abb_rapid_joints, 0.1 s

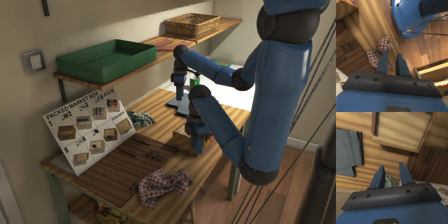R joints 7 24 83 0 -107 -27, 573 -277 236, 0 0 -100, -33 94 0, 40. L joints -35 -7 117 0 -110 88, 328 42 204, 0 0 -100, -80 60 0, 25. Torso joints 837. Base. Camera 6 806 815, 44 -75 -48, -86 -51 0
T_ROB_R: MoveAbsJ [7.0,24.0,82.6,0.0,-106.5,-26.6], vmax, fine, tool0;
T_ROB_R: g_MoveTo 40.1;
T_ROB_L: MoveAbsJ [-34.8,-7.3,116.9,0.2,-109.7,87.8], vmax, fine, tool0;
T_ROB_L: g_MoveTo 24.9;
Set_torso [836.7];
Set_base [0.0,0.0,0.0];

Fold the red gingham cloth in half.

T_ROB_R: MoveAbsJ [7.0,23.9,82.6,0.1,-106.5,-26.5], vmax, fine, tool0;
T_ROB_R: g_MoveTo 43.1;
T_ROB_L: MoveAbsJ [-31.9,-8.1,116.9,-0.3,-108.7,75.2], vmax, fine, tool0;
T_ROB_L: g_MoveTo 29.9;
Set_base [-0.1,0.2,0.0];
